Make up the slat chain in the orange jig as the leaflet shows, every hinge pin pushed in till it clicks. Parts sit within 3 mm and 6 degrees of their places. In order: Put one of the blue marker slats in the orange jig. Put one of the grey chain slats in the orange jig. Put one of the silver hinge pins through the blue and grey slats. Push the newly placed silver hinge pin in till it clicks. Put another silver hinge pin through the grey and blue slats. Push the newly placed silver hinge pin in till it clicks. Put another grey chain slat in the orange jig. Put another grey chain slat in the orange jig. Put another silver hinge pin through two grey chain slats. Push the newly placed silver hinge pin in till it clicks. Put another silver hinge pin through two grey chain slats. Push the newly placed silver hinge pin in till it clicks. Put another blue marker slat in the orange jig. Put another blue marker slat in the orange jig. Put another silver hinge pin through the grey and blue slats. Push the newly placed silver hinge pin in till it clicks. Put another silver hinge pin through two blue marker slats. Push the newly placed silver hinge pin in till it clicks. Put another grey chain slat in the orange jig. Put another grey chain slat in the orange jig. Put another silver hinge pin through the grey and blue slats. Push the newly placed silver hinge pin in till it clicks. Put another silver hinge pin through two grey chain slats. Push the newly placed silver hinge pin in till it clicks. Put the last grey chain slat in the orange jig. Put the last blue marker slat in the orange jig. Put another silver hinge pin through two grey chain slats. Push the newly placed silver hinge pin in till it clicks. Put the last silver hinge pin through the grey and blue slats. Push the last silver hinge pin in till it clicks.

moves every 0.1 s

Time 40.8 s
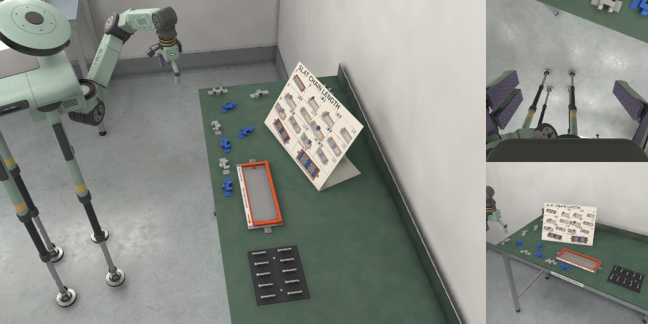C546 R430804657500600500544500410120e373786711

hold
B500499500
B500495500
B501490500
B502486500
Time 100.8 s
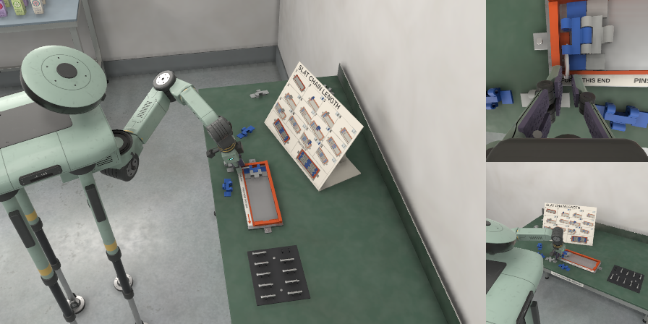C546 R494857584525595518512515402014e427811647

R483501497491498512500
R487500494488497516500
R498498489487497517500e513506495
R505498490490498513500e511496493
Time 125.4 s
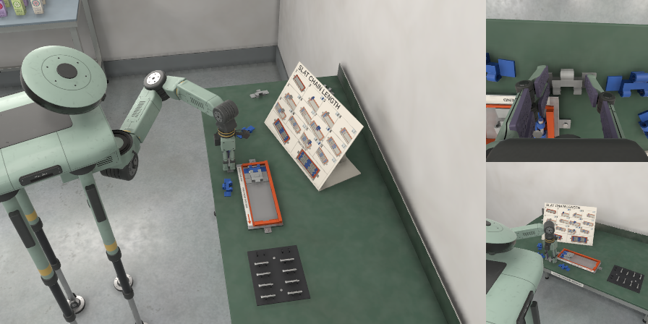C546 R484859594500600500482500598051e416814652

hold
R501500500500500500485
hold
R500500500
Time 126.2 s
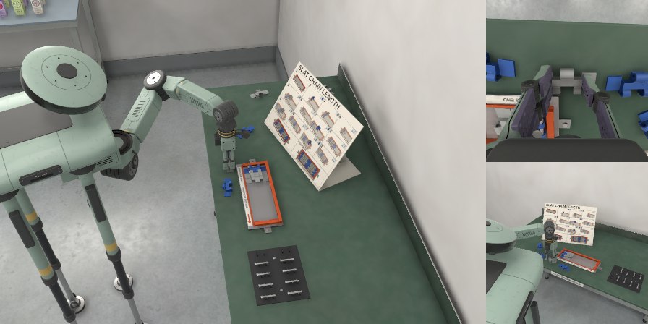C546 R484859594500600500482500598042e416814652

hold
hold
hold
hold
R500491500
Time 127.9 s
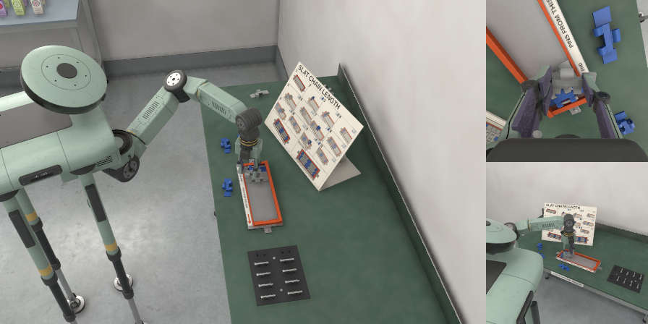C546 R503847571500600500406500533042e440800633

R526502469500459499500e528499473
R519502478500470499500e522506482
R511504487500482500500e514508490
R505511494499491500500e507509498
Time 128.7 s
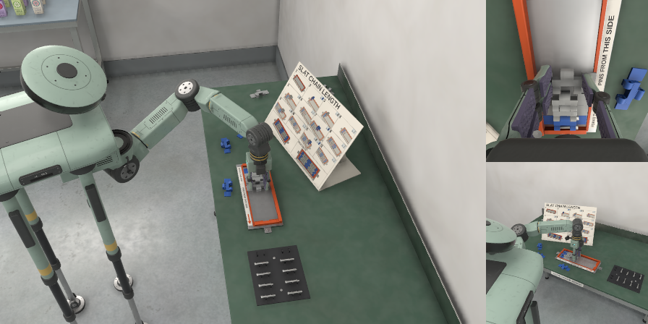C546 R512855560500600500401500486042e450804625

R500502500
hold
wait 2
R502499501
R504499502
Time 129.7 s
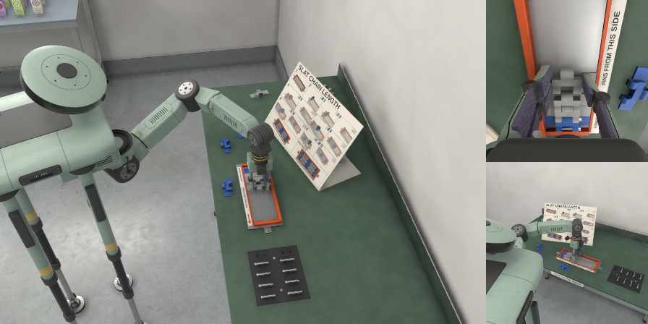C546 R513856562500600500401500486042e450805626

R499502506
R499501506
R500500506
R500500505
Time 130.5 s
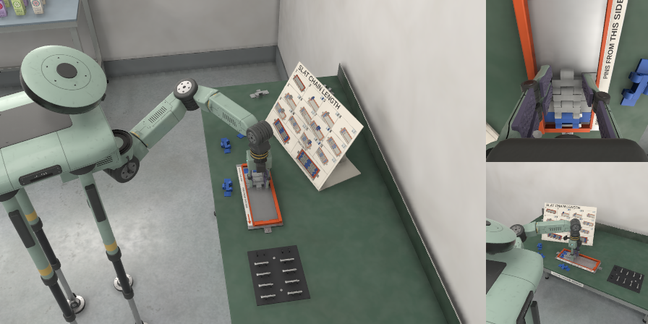C546 R513857565500600500401500486042e448805628

R500500501500500500508
hold
hold
R500494500
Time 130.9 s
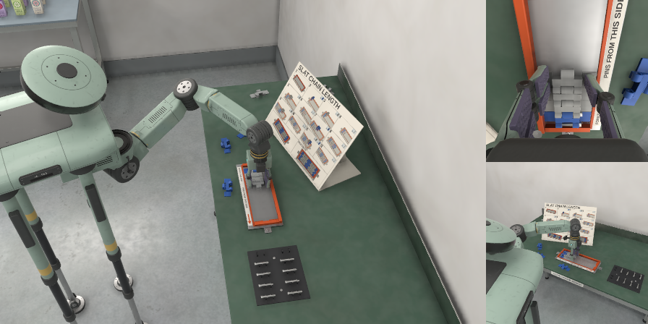C546 R513856565500600500401500486050e448805628

R500482500
R501476498500503500470
R501481494500508500500
R502489488499518500500
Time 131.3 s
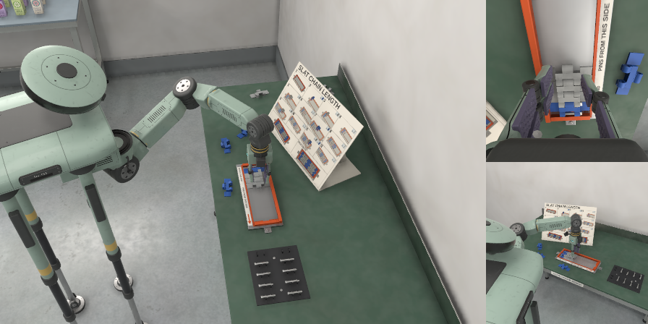C546 R513848563500600499400500494036e448802626

R503494482499530500500
R504498477498538500500
R504500472497544501500e520515484
R504500471498547502500e521515480
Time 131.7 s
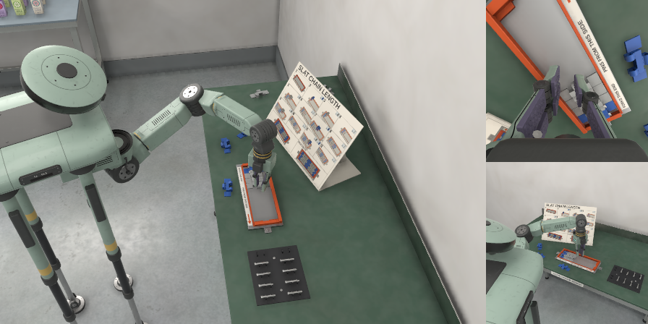C546 R514847553498600496414500551020e455806621

R504500470498549502500e521513476
R504500471498548502500e520511474
R504500470498549502500e518504471
R505500471499548502500e514495469
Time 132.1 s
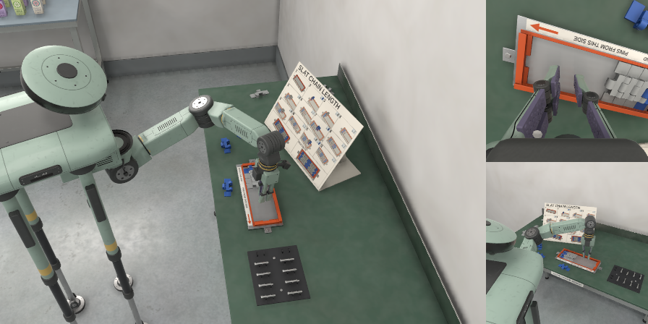C546 R516847540492600498468500595020e463810609

R505500472499547502500e513498469
R504500472499548502500e514501467
R504501471500549503500e510493464
R505500471501548502500e508492462
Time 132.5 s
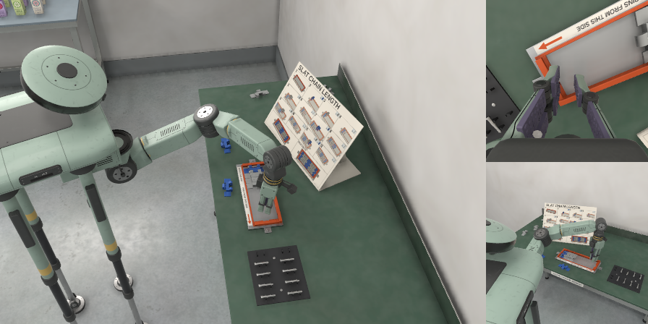C546 R518847528488599505537500593020e469808595

R505499471501549502500
R505500471502548502500
R505500472502548501500
R505500471502549501500
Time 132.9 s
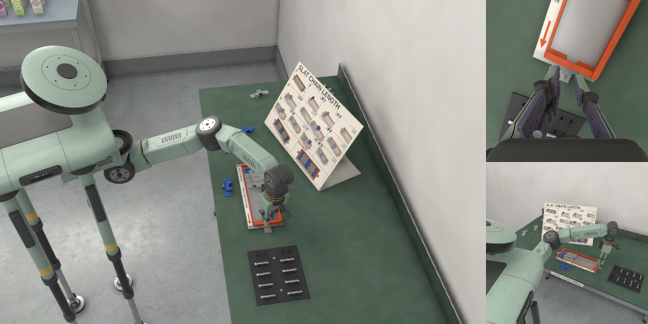C546 R520847516492599515589500545020e472808578

R505500472502548501500
R505500471503549500500
R506500471503548499500
R506500470502549499500
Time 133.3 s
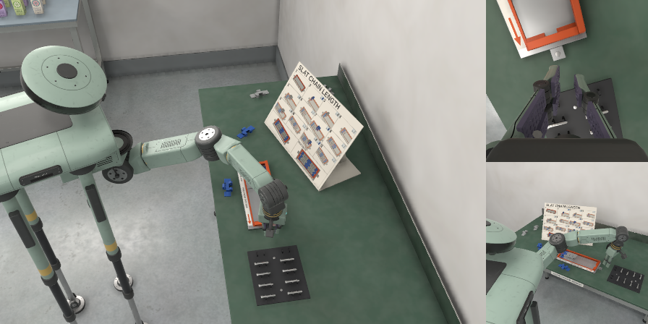C546 R523847503505598520597500477020e472808566

R505500471502548499500
R505500470502549498500
R506500471502548498500
R505502471502547497500
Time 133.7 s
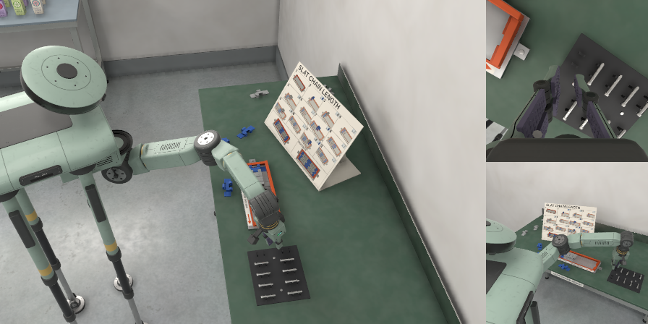C546 R525847491520597514557500418020e471807560

R505505473501544497500
R504509479500534498500
R503515485500524499500
R501518492500513499500
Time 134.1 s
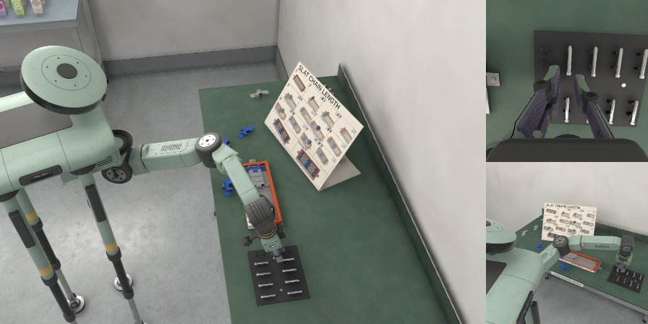C546 R526851483527596505519500402020e472810560

R500516497500505500500
R500510500
hold
hold
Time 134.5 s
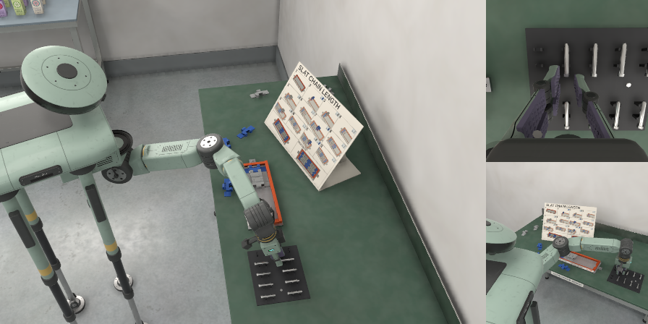C546 R526856482527596504514500401020e473812561

R500500500
hold
R501502500
R501505500
R500506500500500500496
hold
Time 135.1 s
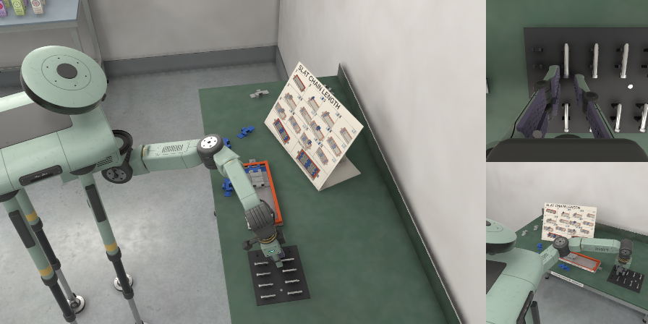C546 R526857482527596504514500401020e473813561

R500501501
hold
R500500500500500500484
hold
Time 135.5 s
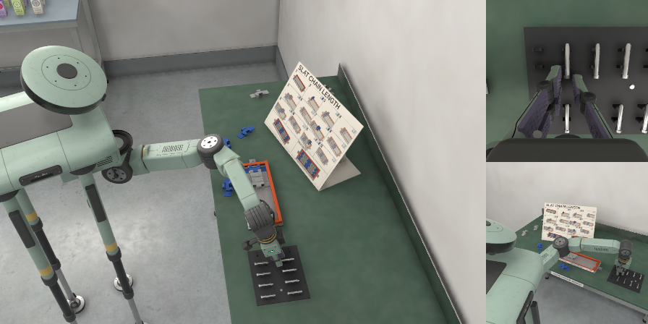C546 R526858482527596504514500401013e473813561

hold
hold
hold
hold
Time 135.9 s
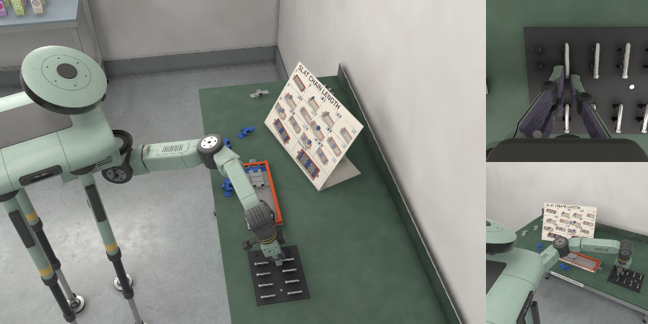C546 R526858482527596504514500401008e473813561

hold
hold
R500485500
R500473501
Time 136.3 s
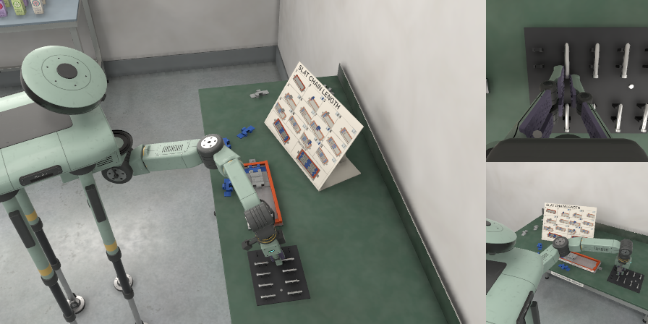C546 R526857482527596504514500401008e473812561

R497479507
R494493515
R489500529
R484500542
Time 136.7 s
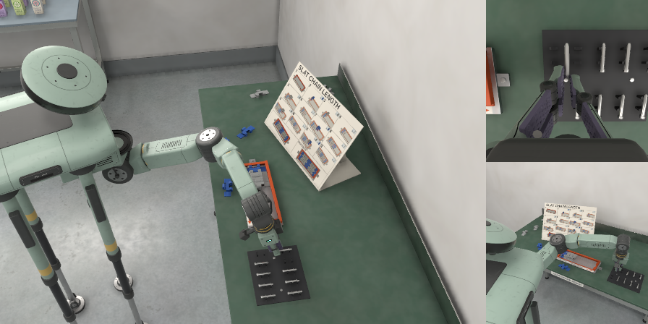C546 R524850489528596504514500401008e472809568

R480500551e496500559
R477500558e492501562
R476501559e488502560
R476501559
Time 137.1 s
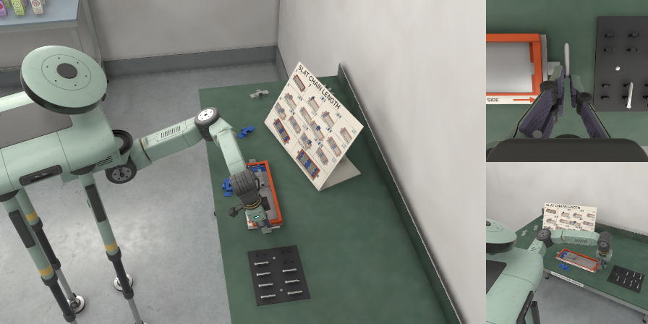C546 R515850512528596504514500401008e469809594

R476500558
R477500558
R477501558
R476501559
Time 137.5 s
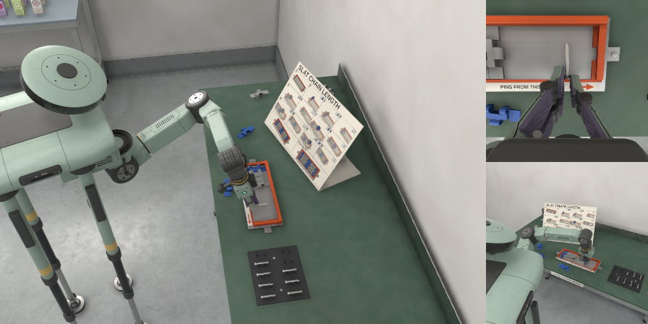C546 R505850537528596504514500401008e458810618

R476500559
R478500557
R478501555e453501543
R481503547e455498535
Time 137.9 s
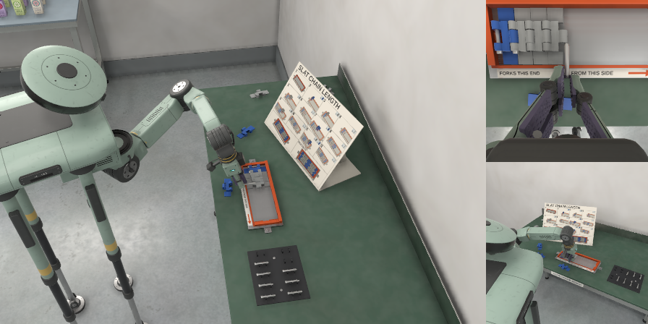C546 R495850561528596503514499401008e441812638

R486504535
R491506522
R496511510
R499514503500500500500
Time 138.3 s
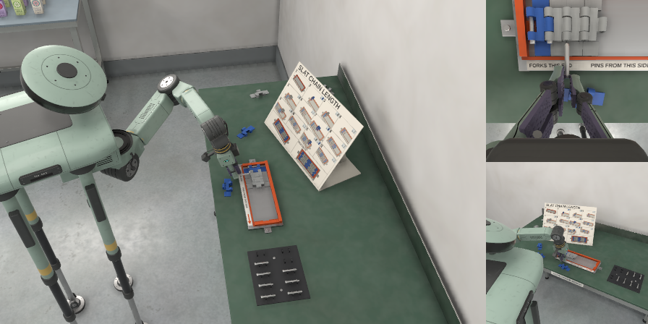C546 R491853572527596504514500401008e431814646

R500513500
R500509500
R500504500
hold
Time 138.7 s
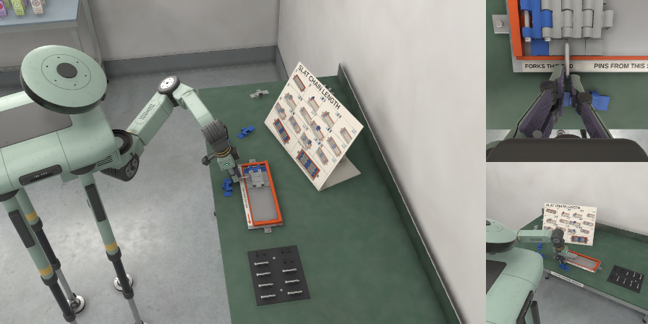C546 R491857572527596504514500401008e430816647

hold
hold
R502500500
R503500500
R505500500
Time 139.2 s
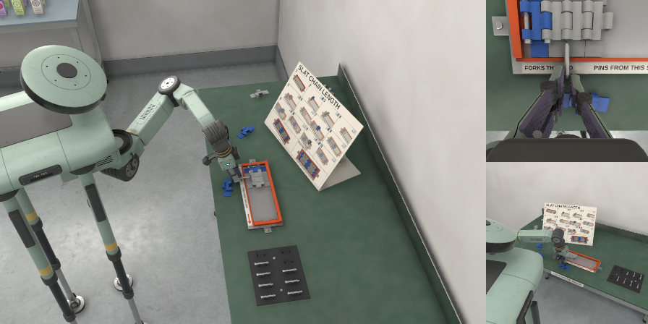C546 R491857572527596504514500401008e431816646

R505500500
R505500501
R505500501
R506500501
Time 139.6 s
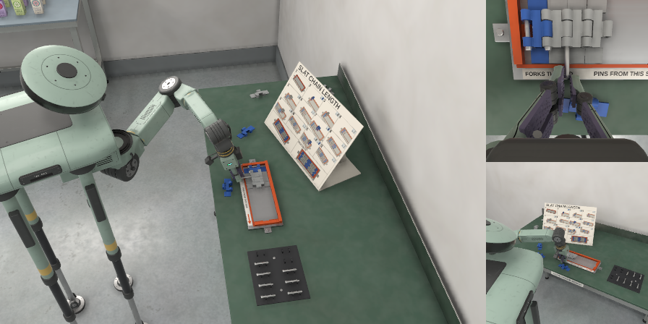C546 R494857572527596504514500401008e432816646

R506500500
R505500500
R505500501
R506500502
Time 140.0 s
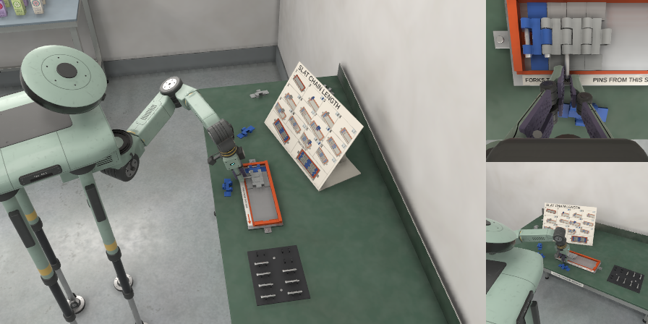C546 R496857572527596504514500401008e433816645

R506500501
R504500501
hold
hold
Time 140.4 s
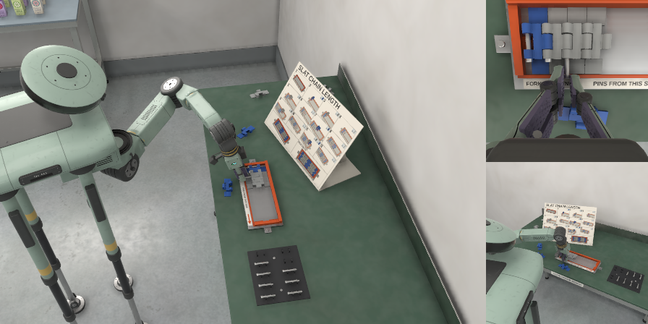C546 R497857573527596504514500401008e433817645

R501500500
hold
R501500500500500500510
R501500500500500500506
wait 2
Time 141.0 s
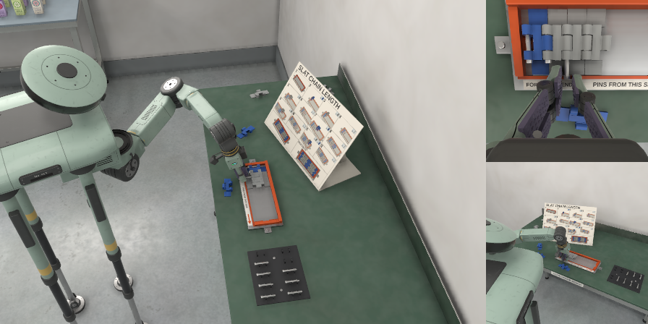C546 R498857573527596504514500401014e433816645

R494500499500500504500
R485500498499500511500
R485499495497500516500
R495498489497500519500e520496485
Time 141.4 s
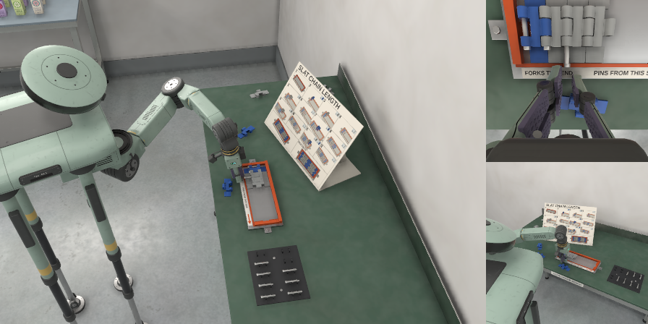C546 R493857572514599502514500401014e435816644

R504498489498500515500e518487483
R509499495499500507500e508485489
R511499501e504492494
R515500503e505498495
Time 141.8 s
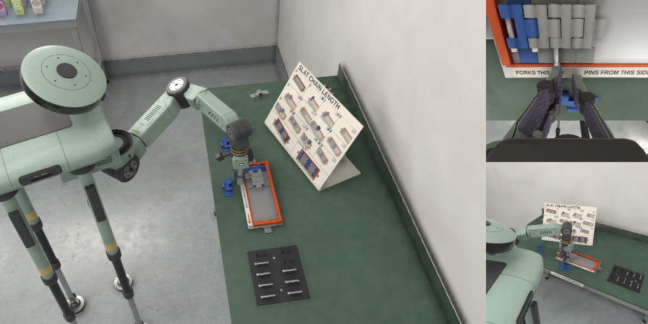C546 R496856569499600500514500401014e440812638

R516501503
R515500503
R512500503
hold
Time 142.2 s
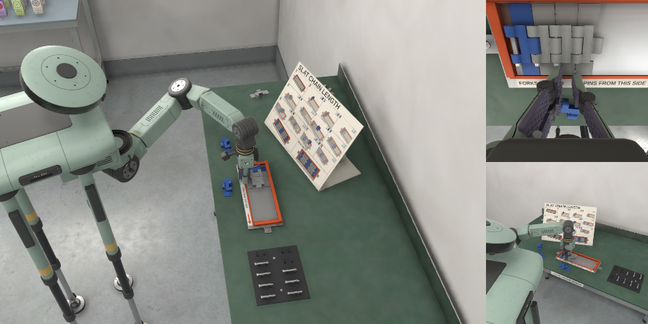C546 R500856570499600500514500401014e442812637

hold
R500499500
R496495498
R496484491
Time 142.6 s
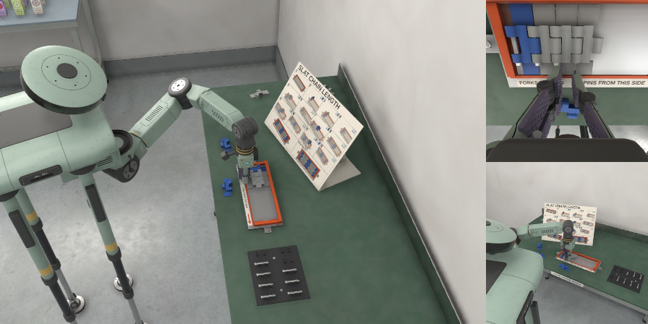C546 R499855569499600500515500401014e442811637

R499475482501500498506
R503479466501500496500
R504490452501500495500
R505497441501500495500
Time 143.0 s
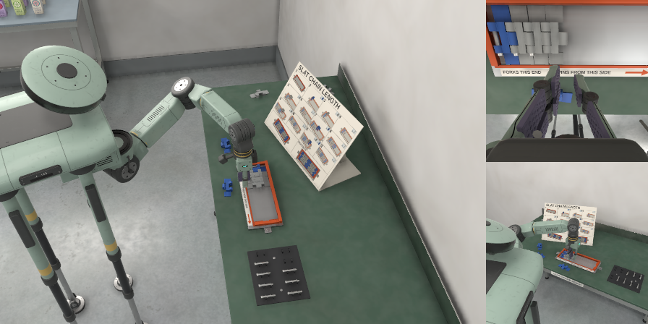C546 R500847556504600501515500401020e448805628

R505499435500500494500
R505500432500500494500
R505500431500500494500
R505500432500500494500e529504446
